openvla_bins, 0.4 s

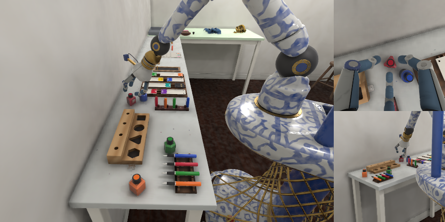R -164 -103 827, -55 58 60, 64 -15 75, 45, tips 0 -31 146, 26 16 146, -26 15 146. Base. Camera 471, 2 -83 -56

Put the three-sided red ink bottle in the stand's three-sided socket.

130 146 143 128 128 126 81 128 128 128 128 128 128 128 128 128 128 128 128
